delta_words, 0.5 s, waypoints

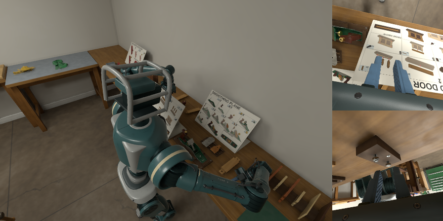R 369 923 418, -70 70 -13, 20 1 -98, 21. L 15 653 894, -1 100 1, -55 -1 84, 23. Base. Camera 1826, 0 65 76, 100 0 0

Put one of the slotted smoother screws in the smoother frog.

R left 19 down 19 near 6 close 3 L right 0 B500500500
